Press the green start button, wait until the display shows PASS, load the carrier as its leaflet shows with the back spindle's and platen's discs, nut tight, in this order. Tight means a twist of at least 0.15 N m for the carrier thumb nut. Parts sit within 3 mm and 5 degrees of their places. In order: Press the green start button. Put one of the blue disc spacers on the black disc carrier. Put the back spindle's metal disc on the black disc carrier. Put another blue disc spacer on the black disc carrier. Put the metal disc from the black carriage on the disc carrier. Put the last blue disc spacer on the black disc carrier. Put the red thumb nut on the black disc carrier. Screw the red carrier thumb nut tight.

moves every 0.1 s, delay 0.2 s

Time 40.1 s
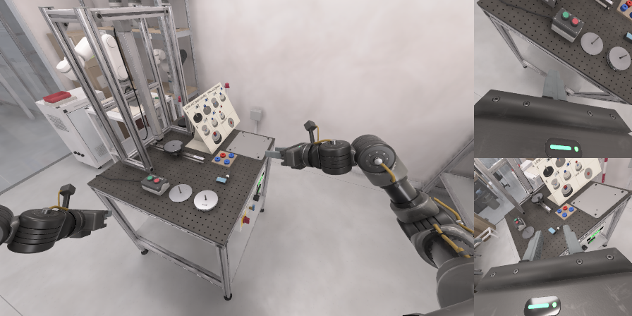C540 R529603381442546567580517557040e617604310 L393634341502574567600500497000e355599247

R481541506490522491500e458480538
R484536505491519492500e458476537
R486530504492516494500e462468536
R486526503493515495500e466453539
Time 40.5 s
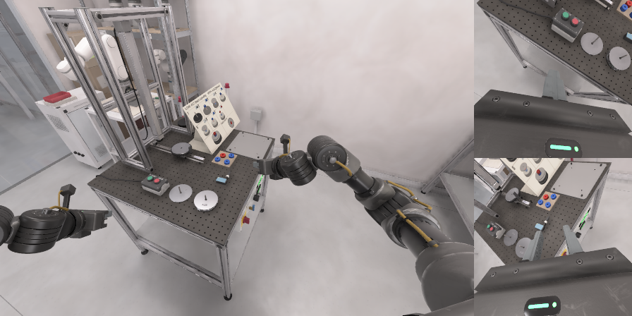C540 R521619384469561573595514529040e601602322 L393635341502574567600500497000e355599247

R487526503493515495500e463437540
R489528503492515494500e454435535
R490529502492516494500e445447526
R490527502492515494500e442463516
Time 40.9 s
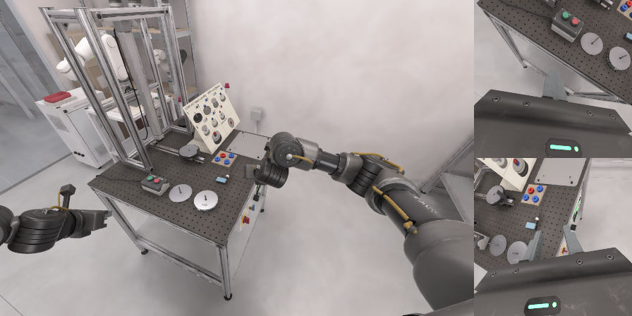C540 R515630385487569572599509509040e587586336 L393635341502574567600500497000e355599247

R490525502493514495500e446476509
R492519501494511496500e459488504
R494512500497507498500e473494501
R498506499498503499500
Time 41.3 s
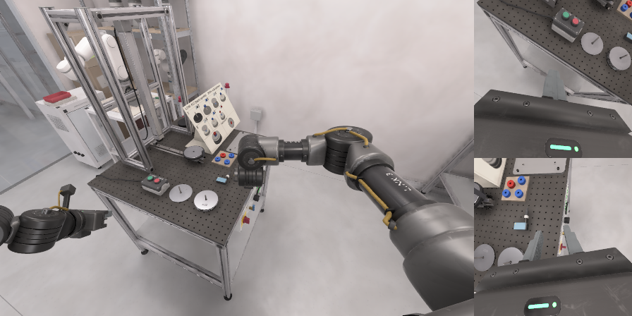C540 R512640386506575566599502489040e567569344 L393635341502574567600500497000e356599247

hold
R500500499
R500500499500500500500
hold
